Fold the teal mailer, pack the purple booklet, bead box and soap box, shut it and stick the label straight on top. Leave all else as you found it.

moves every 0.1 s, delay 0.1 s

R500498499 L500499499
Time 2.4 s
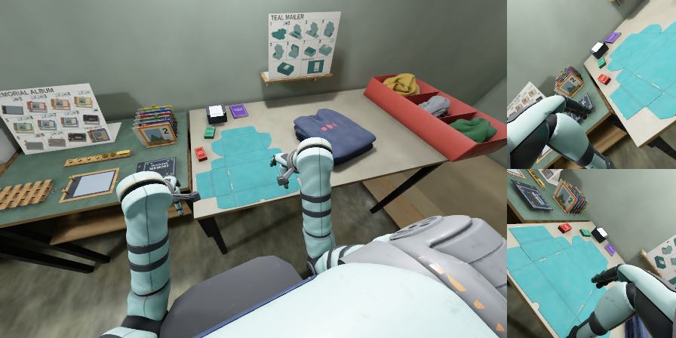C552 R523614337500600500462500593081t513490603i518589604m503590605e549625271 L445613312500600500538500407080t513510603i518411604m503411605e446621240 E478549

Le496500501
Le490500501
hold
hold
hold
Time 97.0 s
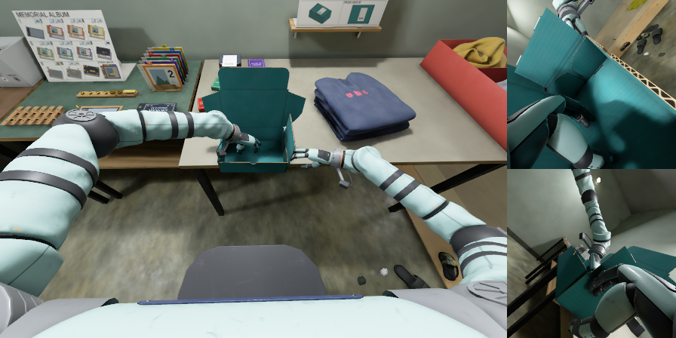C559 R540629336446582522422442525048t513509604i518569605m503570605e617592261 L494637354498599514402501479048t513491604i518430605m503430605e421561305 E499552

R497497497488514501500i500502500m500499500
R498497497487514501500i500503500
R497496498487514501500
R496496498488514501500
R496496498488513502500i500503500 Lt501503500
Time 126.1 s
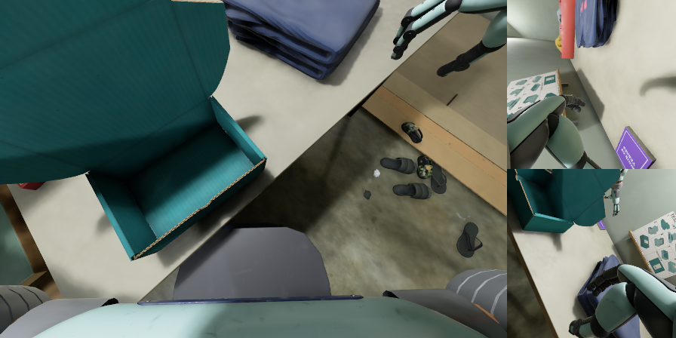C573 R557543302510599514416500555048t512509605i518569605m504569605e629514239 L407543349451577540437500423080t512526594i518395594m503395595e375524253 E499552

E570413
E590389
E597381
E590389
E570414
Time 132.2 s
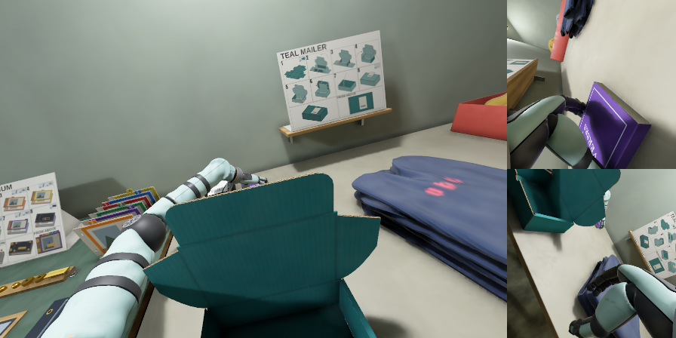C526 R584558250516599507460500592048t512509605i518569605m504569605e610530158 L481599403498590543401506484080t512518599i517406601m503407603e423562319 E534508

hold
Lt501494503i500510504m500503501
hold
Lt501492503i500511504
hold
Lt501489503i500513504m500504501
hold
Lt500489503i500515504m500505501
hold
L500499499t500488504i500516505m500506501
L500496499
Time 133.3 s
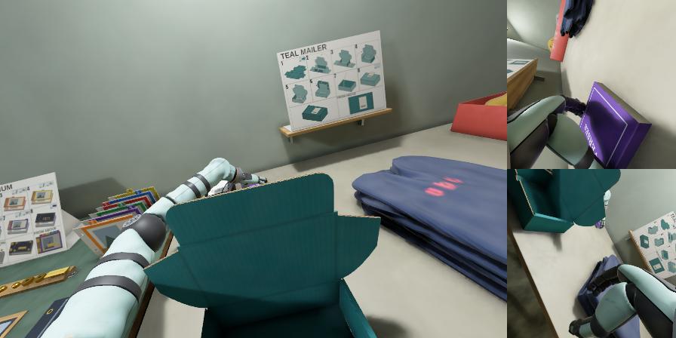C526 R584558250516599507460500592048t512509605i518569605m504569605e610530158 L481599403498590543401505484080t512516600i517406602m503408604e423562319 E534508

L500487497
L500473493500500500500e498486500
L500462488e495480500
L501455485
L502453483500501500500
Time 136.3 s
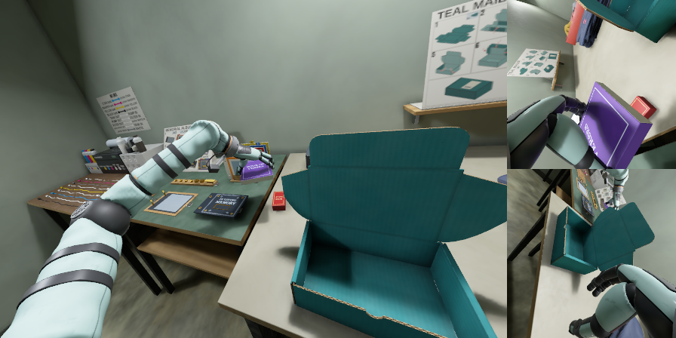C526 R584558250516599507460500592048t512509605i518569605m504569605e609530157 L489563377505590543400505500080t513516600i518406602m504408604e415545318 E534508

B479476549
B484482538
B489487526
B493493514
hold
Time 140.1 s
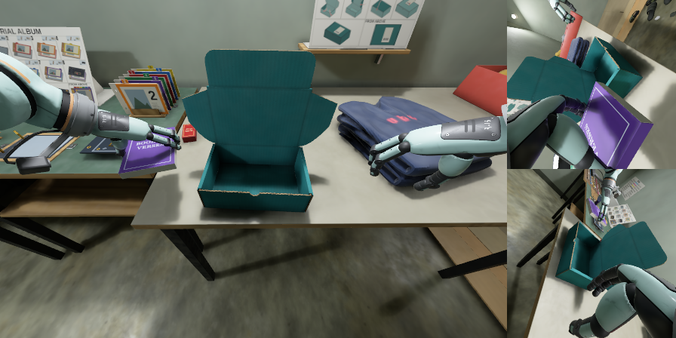C547 R558551294510599514417500555048t512509605i518569605m504569605e629522231 L447562321493591540404504474080t513516600i518406602m504408604e376536250 E499525

L550502493499509499500
L550502494500509499500
L550502494500509499500
L550503494499509500500
L550503494499509499500
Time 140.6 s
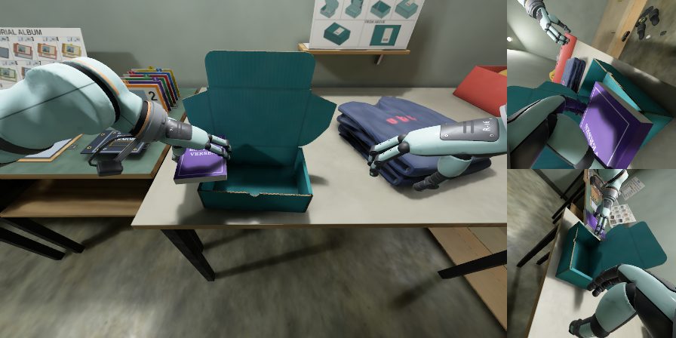C547 R557551294510599514417500555048t512509605i518569605m504569605e629522231 L472564319500592539401504489080t513516600i518406602m504408604e389541269 E499525

L548502494500509499500
L542502494500508499500
L534501495500506499500
L519500497
hold
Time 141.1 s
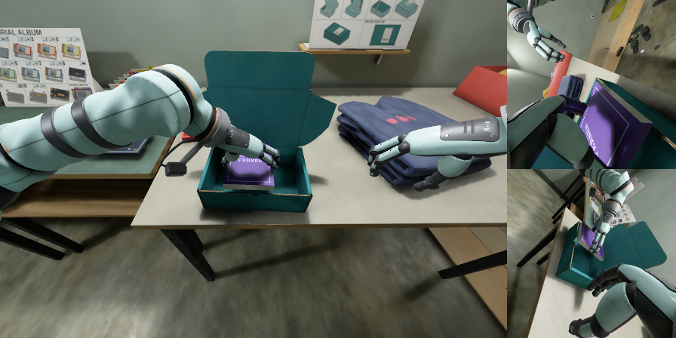C547 R557551294510599514417500555048t512509605i518569605m504569605e629522231 L500567316506593537400504506080t513516600i518406602m504408604e407543282 E499525

hold
hold
L499498499
hold
hold
L498498498
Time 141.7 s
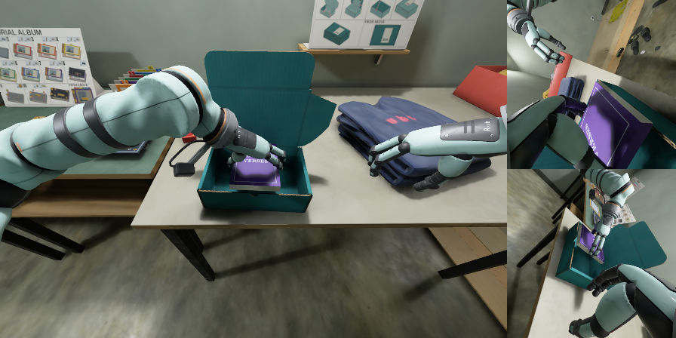C547 R557551294509599514417500555048t512509605i518569605m504569605e629522231 L502567316507593537400505506080t513516600i518406602m504408604e408544283 E499525

hold
hold
hold
L499503509500501500500
L499510517
L500517513500501500500
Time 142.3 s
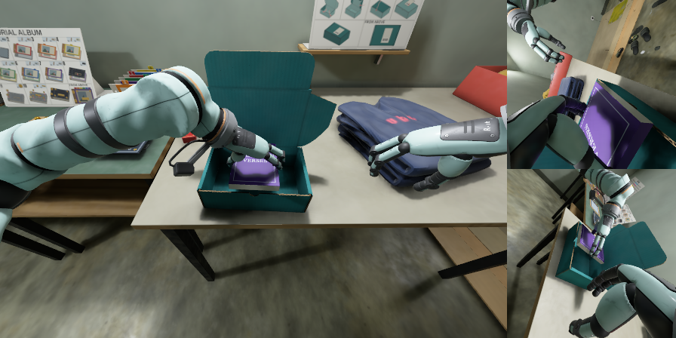C547 R557551294510599514417500555048t512509605i518569605m504569605e629522231 L501568318507593537400505507080t513516600i518406602m504408604e408545283 E499525

L500522506
L499524501
L499524499
L499523499
L499521499
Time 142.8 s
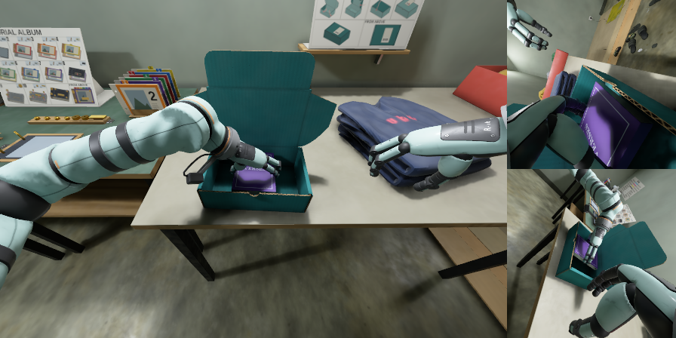C547 R557551294510599514417500555048t512509605i518569605m504569605e629522231 L501580322507593537400505508080t513516600i518406602m504408604e409553283 E499525

L500517498
L499513498
L499506499
hold
hold
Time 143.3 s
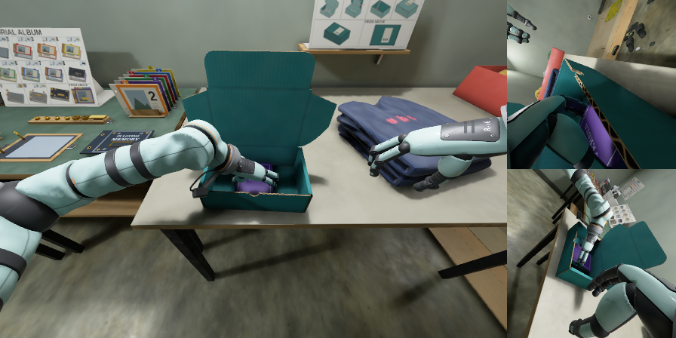C547 R557551294509599514417500555048t512509605i518569605m504569605e629522231 L501590322507593537400505508080t513516600i518406602m504408604e408559282 E499525

L500499499t500494502i499514504m500506501
Lt499498501i500505502m500502501
L499498499t500501500i500499500m500499500
Lt500501499i500499499m500498499
Lt499501499i500499499m500498498
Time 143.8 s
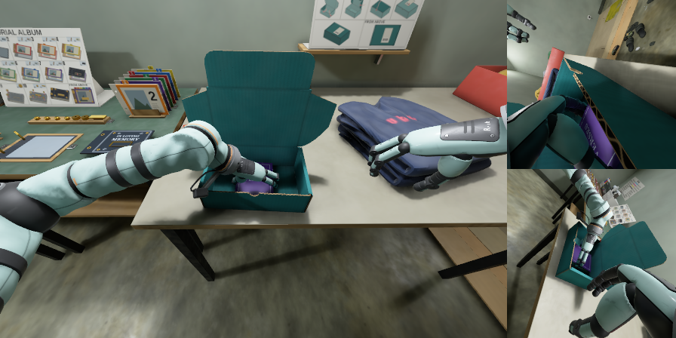C547 R557551294510599514417500555048t512509605i518569605m504569605e629522231 L501590322507593537400505508080t514518600i518404601m504407604e409559282 E499525

Lt501502499i500499499m500498498
Lt500504497i500494496m500494496
Lt499505497i500495497
Lt497502498i499497497
Lt499500500i499500500
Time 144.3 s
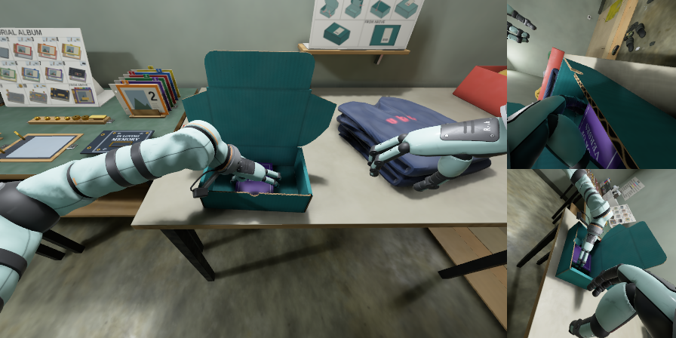C547 R557551294510599514417500555048t512509605i518569605m504569605e629522231 L501590322507593537400505508080t513522597i518399598m504401599e408559282 E499525

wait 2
Lm499499500
hold
L500496498
L499484497
L499470495
L499460493
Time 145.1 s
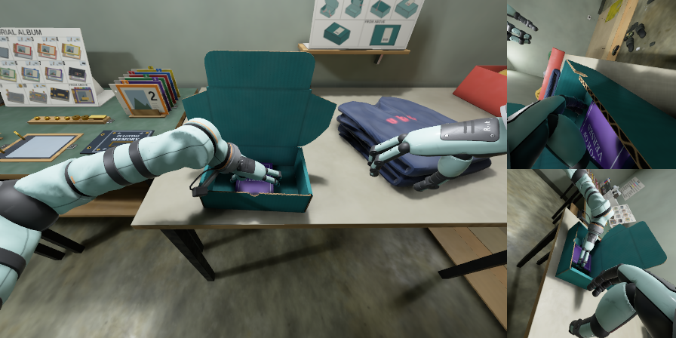C547 R557551294510599514417500555048t512509605i518569605m504569605e629522231 L501589322507593537400505508080t513522597i518400598m503399599e408557282 E499525

L497456493
L485461496
L471470499500499500500
L459481500500498501500
L452489502500498501500
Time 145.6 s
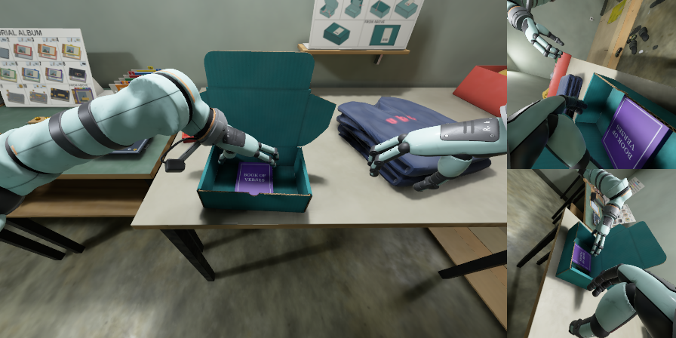C547 R557551294509599514417500555048t512509605i518569605m504569605e629522231 L495567320507593537400505507080t513522597i517400598m503399599e403545280 E499525

L450492503
L450493503500498501500
L450493503
L449493503500498501500
L449493503499498501500
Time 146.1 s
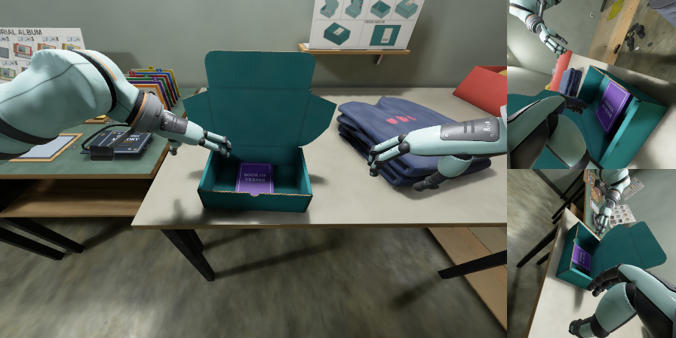C547 R557551294509599514417500555048t512509605i518569605m504569605e629522231 L468563321505592538400504504080t513522597i517400598m503399599e387543267 E499525

L450494504499498502500e483492477
L450494504500498502500
L450493503500498501500
L449492503500498501500
L449493503500498502500
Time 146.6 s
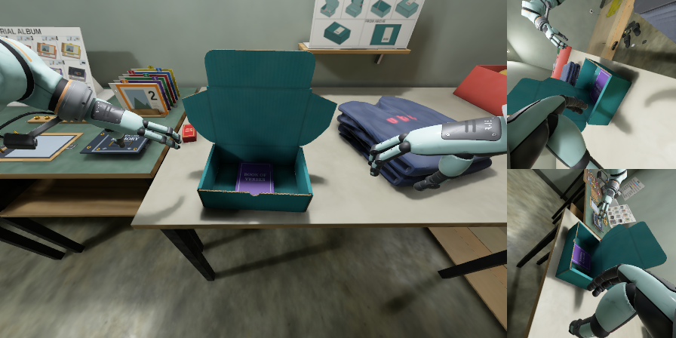C547 R558551294509599514417500555048t512509605i518569605m504569605e629522231 L440559323502593538400502500080t513522597i517400598m503399599e377539252 E499525

L450494503499498502500
L451493503500498501500
L457494503500498501500
L465495502
L480497500
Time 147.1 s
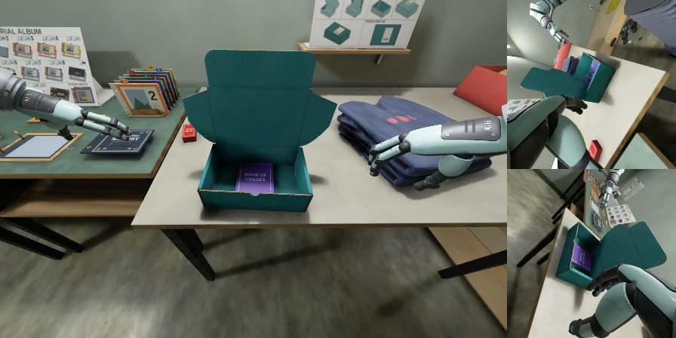C547 R558551294510599514417500555048t512509605i518569605m504569605e629522231 L414555325500593538400501497080t513522597i517400598m503399599e373536244 E499525

L494499499500499501500
L500499499
hold
hold
hold
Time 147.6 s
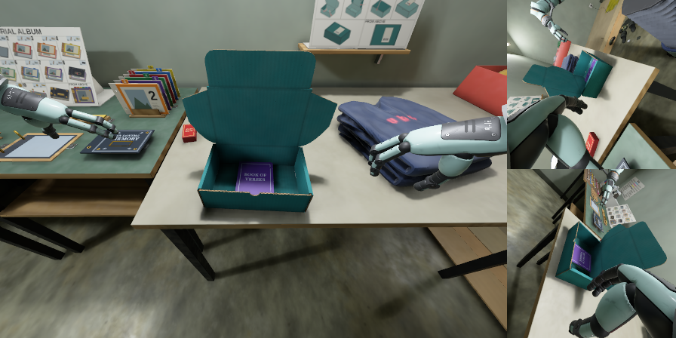C547 R558551294510599514417500555048t512509605i518569605m504569605e629522231 L409555325499593537400500496080t513522597i517400598m503399599e373536243 E499525

L501498499
hold
L501499499
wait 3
B503500498
B511499492
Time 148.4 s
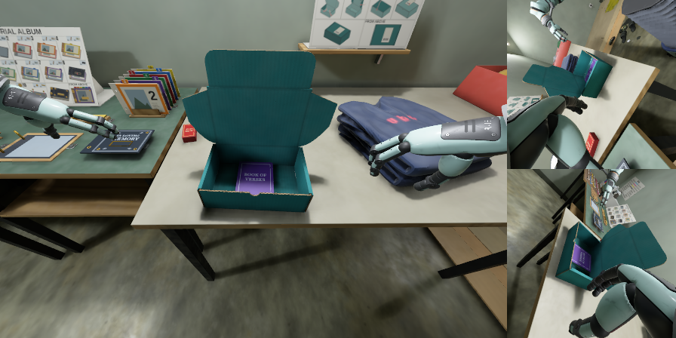C547 R558551294510599514417500555048t512509605i518569605m504569605e629522231 L409555326499593537400500496080t513522597i517400598m503399599e373536243 E499525

B522497485
B534496477
B543495471
B550494466
B555494462
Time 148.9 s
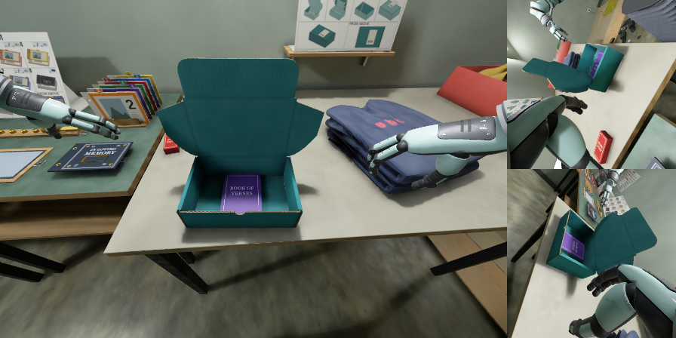C547 R558551295510599514417500555048t512509605i518569605m504569605e629522233 L409556326499593537400500496080t513522597i517400598m503399599e373536245 E499525

B557493461
B556493462
B553493464
B547494467
B539496473
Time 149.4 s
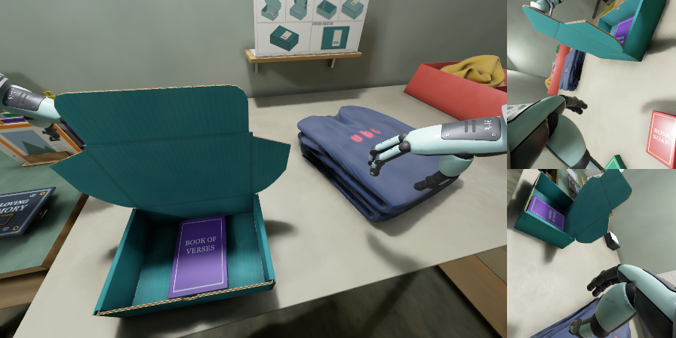C547 R558551294510599514417500555048t512509605i518569605m504569605e629522231 L409555325499593537400500496080t513522597i517400598m503399599e373536243 E499525

B529497480
B517498488
hold
hold
hold
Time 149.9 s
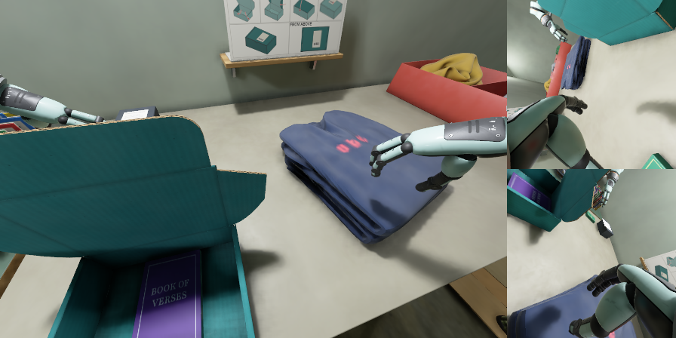C547 R557550293509599514417500555048t512509605i518569605m504569605e629521229 L409555325499593537400500496080t513522597i517400598m503399599e372535241 E499525

hold
hold
hold
hold
hold
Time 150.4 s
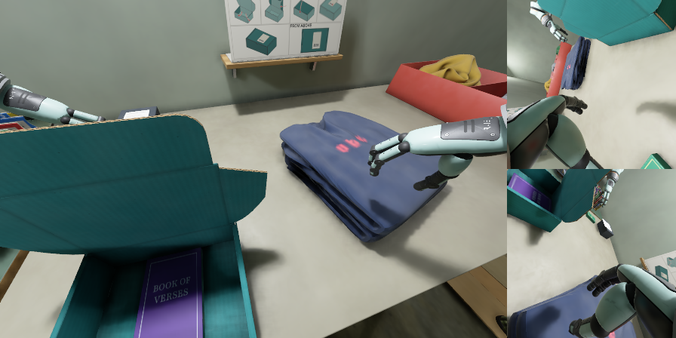C547 R558551294510599514417500555048t512509605i518569605m504569605e629522231 L409555326499593537400500496080t513522597i517400598m503399599e373536243 E499525

hold
hold
E504499
E523493
E554483
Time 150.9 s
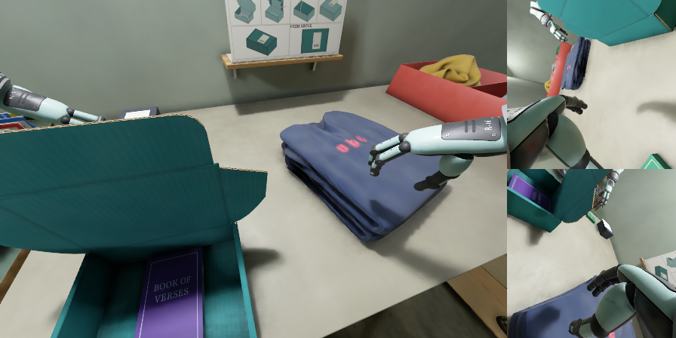C547 R558551294510599514417500555048t512509605i518569605m504569605e629522231 L409555326499593537400500497080t513522597i517400598m503399599e373536244 E499525

E586473
E608467
E611466
E596471
E565480
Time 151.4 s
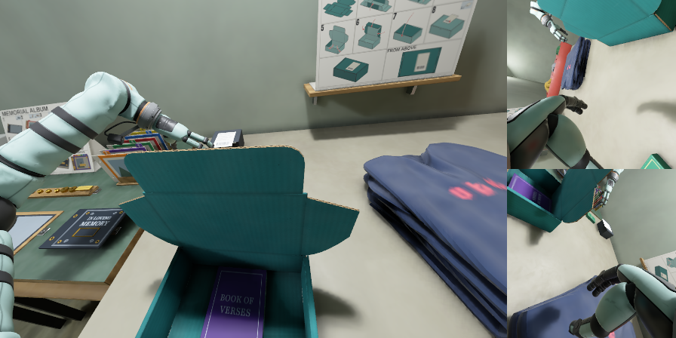C537 R580554264515599509446500584048t512509605i518569605m504569605e620526177 L457559353514593535407500537080t513522597i517400598m503399599e390539292 E524517

hold
hold
hold
hold
hold
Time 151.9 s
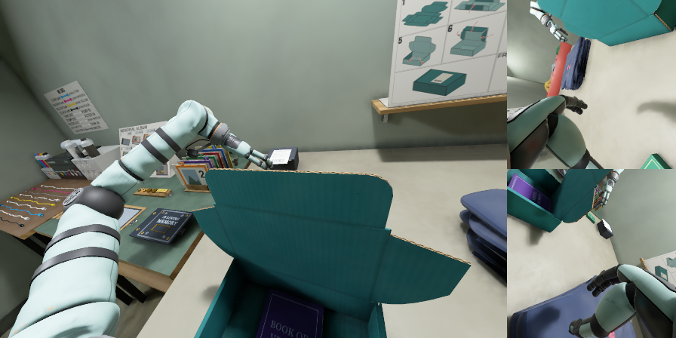C530 R586557245516599506466500594048t512509605i518569605m504569605e606528152 L485561359521593531417500556080t513522597i517400598m503399599e407542314 E537514

hold
L497509509t500499500i500504502m500502501
L495521520t500493504i500509505m500507504
L494529528t500488506i500511506m500513506
L494532531i500506503
L494529528i500505503m500505503
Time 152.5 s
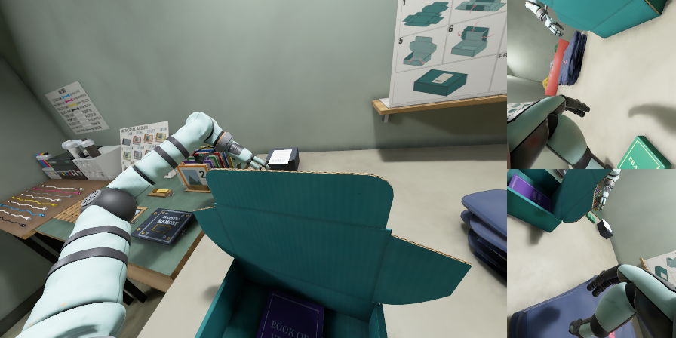C530 R586557245516599506466500594048t512509605i518569605m504569605e606528152 L483572369522593530418501557080t513515601i517408603m503408603e410546316 E537513

L495524522501499501500t500498501i500501500m500498500
L497513512t500494502i500504502m500499500
L498502503501499500500t500500501i500500501m500502500
L499498499t500497501i500501501m500502501
Lt500489502i500507502m500507501
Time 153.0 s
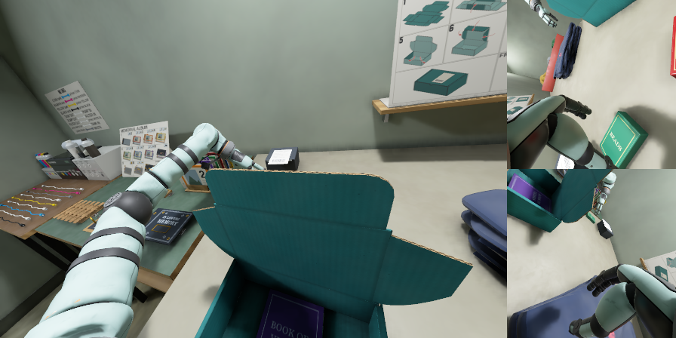C530 R586557245516599506466500594048t512509605i518569605m504569605e606528152 L481581377521593531417500556080t513509604i517411604m503411605e415552319 E537513

L500500499t500501500i501500500m500501500
L502510501i500499500
L504520502t500507498
L504522503
L504521503
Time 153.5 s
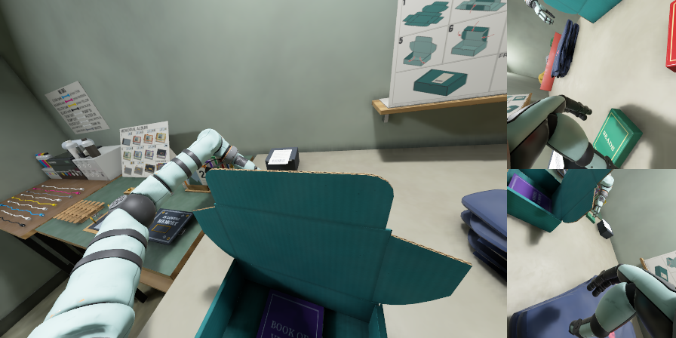C530 R586557245516599506466500594048t512509605i518569605m504569605e606528152 L482586378521593531417500556080t512508604i518412605m503412605e416555320 E537513

L503520502
L502518501
L501509500
L500502499
hold
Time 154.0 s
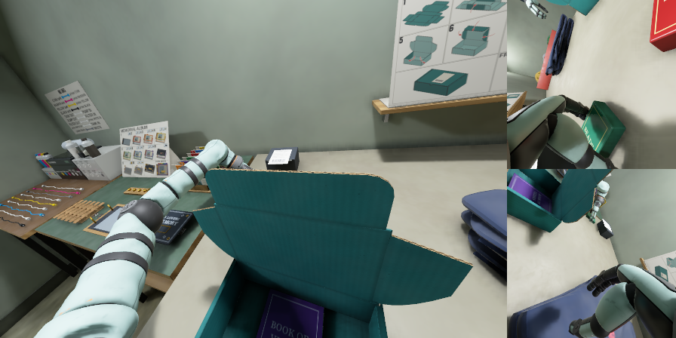C530 R586557245516599506466500594048t512509605i518569605m504569605e606528152 L484596379521593531417500556080t513509603i517413605m503412605e418560320 E537513

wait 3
Lt500491501i500505500m500506500
Lt500485501i500510500m500512500
Lt500485501i500510500m500513500
Lt500488500m500512500
Lt500489500i501508499m500512500
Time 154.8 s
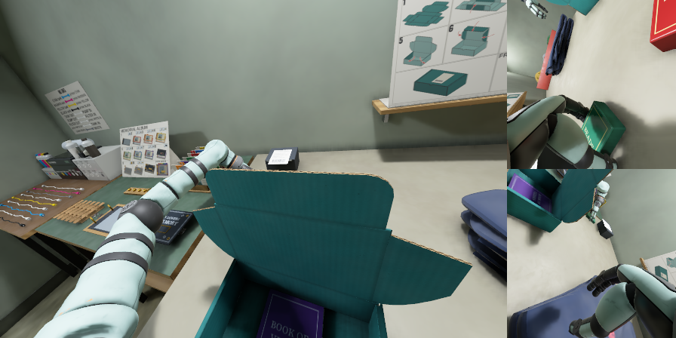C530 R586557245516599506466500594048t512509605i518569605m504569605e606528152 L484596379521593531417500556062t513497605i517422606m503422605e418560320 E537513

Lt500494500i501511500m500510500
Lt500500499i501512500m500499500
Lt500487499i500503501m500503500
Lt501474496i500508500m501506499
Lt502464492i499515499m501511498
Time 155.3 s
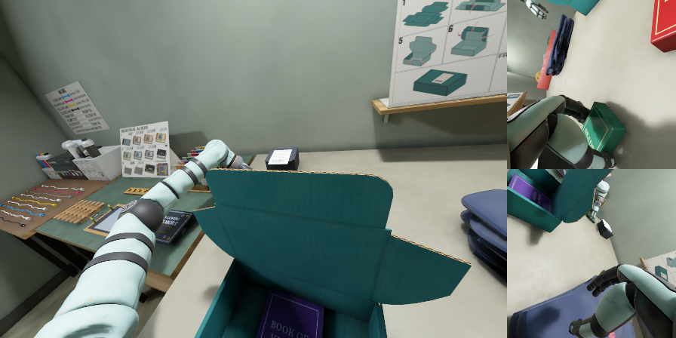C530 R586557245516599506466500594048t512509605i518569605m504569605e606528152 L484596379521593531417500556052t513493604i518429606m503428605e418560320 E537513

Lt502468492i500517498
L500499499t502468491i500519497m500514497
hold
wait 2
L500496499
L499491498
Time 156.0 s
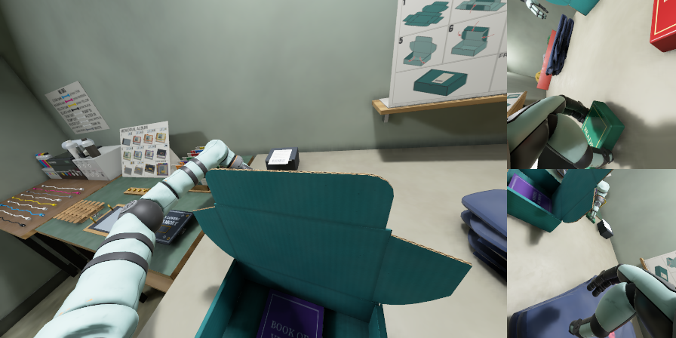C530 R586557245516599506466500594048t512509605i518569605m504569605e606528152 L484596379521593531417500556048t513489604i518428605m503428605e418560320 E537513

L498481495e498489500
L497471491
L496463488
L495458487
L496457485
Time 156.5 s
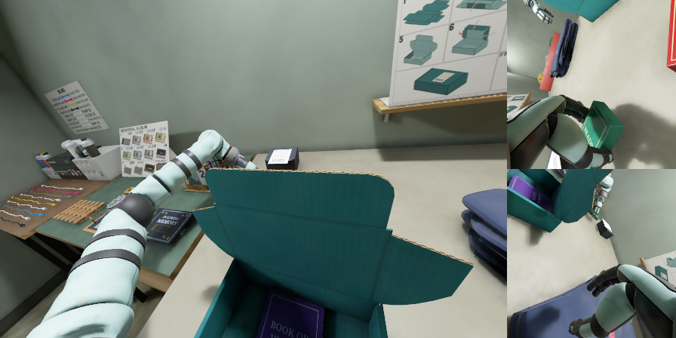C530 R586556245516599506466500594048t512509605i518569605m504569605e606528152 L483584376521593531417500556048t513489604i518428605m503428605e414553319 E537513

L498460482
L502465474
L507471467
L508479466499501500500
L508486471499502500500
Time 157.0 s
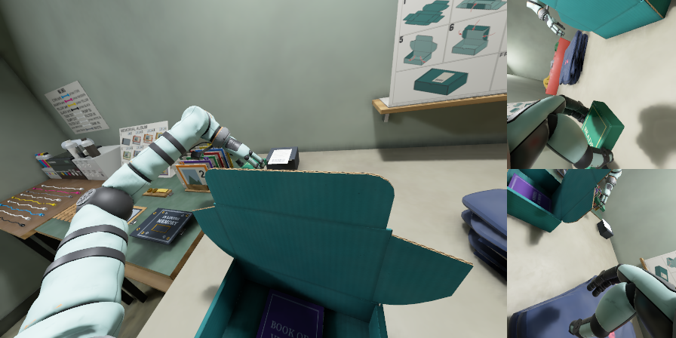C530 R586556245516599506466500594048t512509605i518569605m504569605e606528152 L483564364521593532417499555048t513489604i518428605m503428605e408544315 E537513

L505493483
hold
L500499499
L500499499
hold
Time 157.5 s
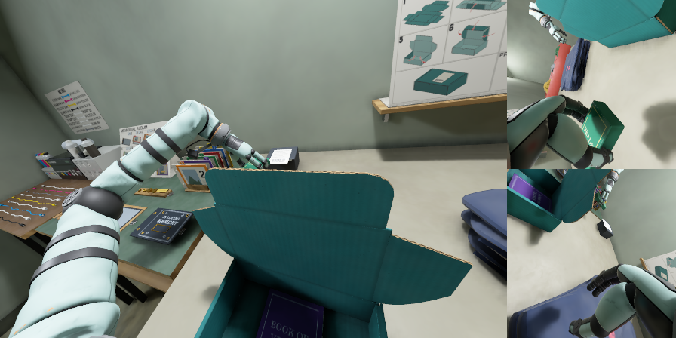C530 R586556245516599506466500594048t512509605i518569605m504569605e606528152 L486561356521593531418500557048t513489604i518428605m503428605e406542313 E537513

B494502504
B482505511
B470507517
B460509524
B451512529
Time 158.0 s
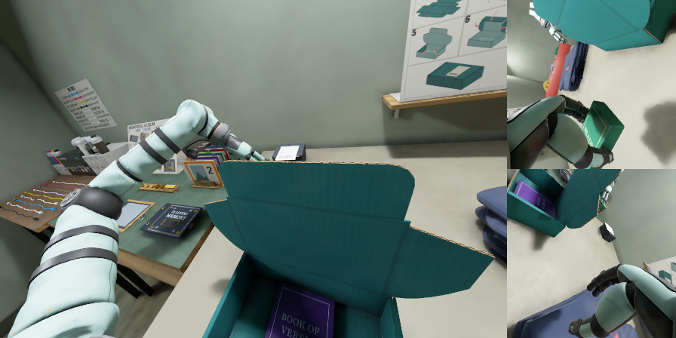C531 R585556244516599505466500594048t512509605i518569605m504569605e604527150 L485561356521593530418500557048t513489604i518428605m503428605e404541311 E537513

B444513533
B441514535
B440514536
B442514535
B445513533
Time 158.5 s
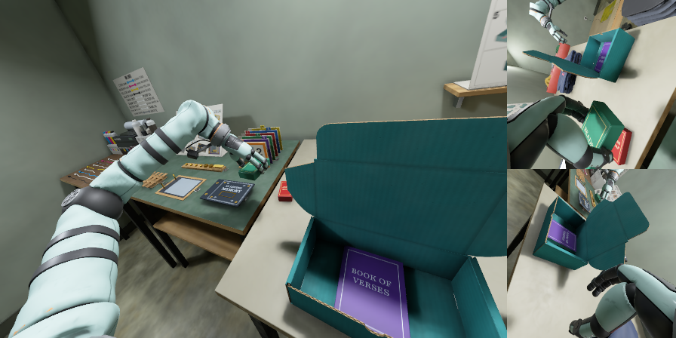C530 R586556245516598506466500594048t512509605i518569605m504569605e606528152 L486561356521593531418500557048t513489604i518428605m503428605e407542313 E537513

B452511529
B462509523
B473507516
B485504509
hold
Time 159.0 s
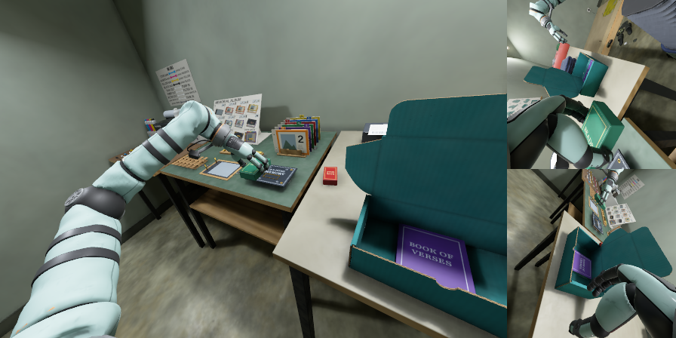C530 R586556246517598506466500594048t512509605i518569605m504569605e607528153 L486561357521593531418500557048t513489604i518428605m503428605e408543315 E537514

hold
hold
hold
hold
hold
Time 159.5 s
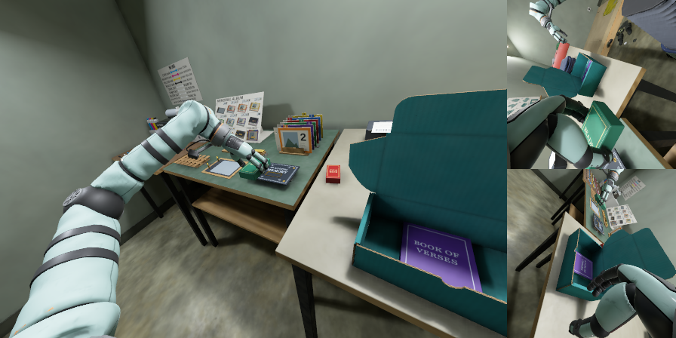C530 R586557245516599506466500594048t512509605i518569605m504569605e606528152 L486561356521593530418500557048t513489604i518428605m503428605e406542313 E537513

hold
hold
hold
hold
E494502
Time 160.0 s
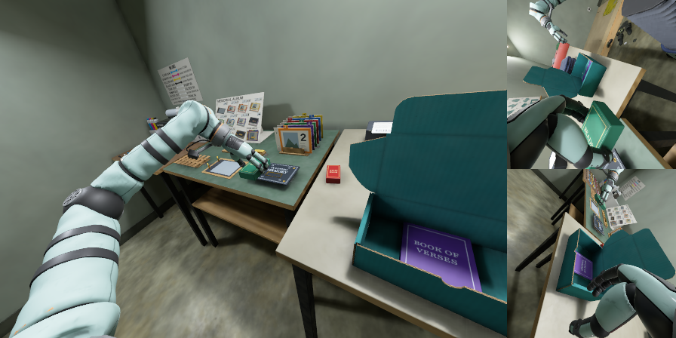C530 R586556245516599506466500594048t512509605i518569605m504569605e606528152 L486561356521593530418500557048t513489604i518428605m503428605e406542313 E537513

E471507
E439515
E408523
E389528
E388529
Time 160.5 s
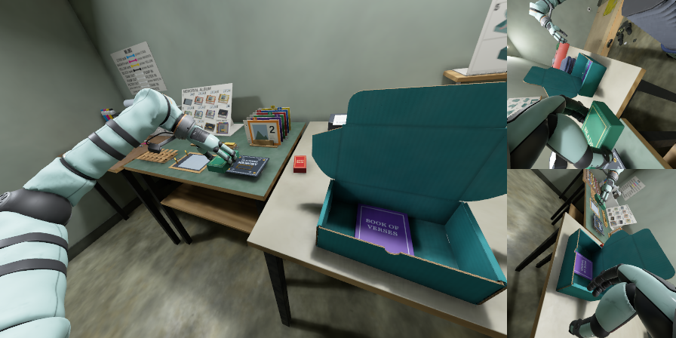C536 R580554263515599509447500585048t512509605i518569605m504569605e619526176 L459559351514593534408500539048t513489604i518428605m503428605e391540293 E525517

E405524
E438516
hold
hold
hold
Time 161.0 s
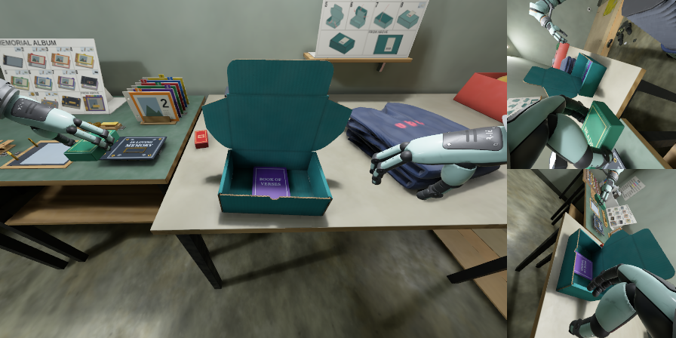C545 R558551293510599514417500556048t512509605i518569605m504569605e629523230 L411556324499593537400500497048t513489604i518428605m503428605e373537243 E499523

hold
hold
hold
L515500498
L530501498
L540502498500501500500
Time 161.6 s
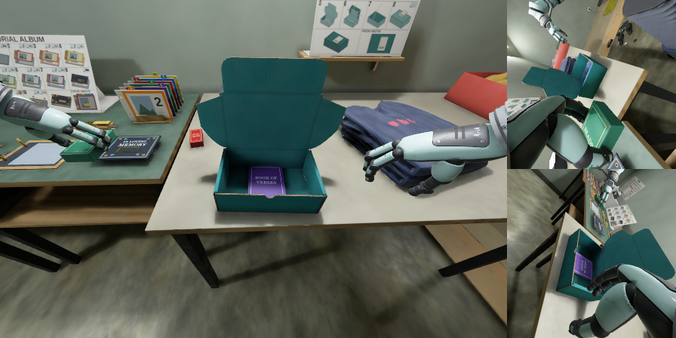C545 R556551295509599514416500554048t512509605i518569605m504569605e629523233 L414556322498593537400500495048t513489604i518428605m503428605e373537241 E498524

L547503498
L549503498501501500500
L549503497
L550503497500501499500
L550503497
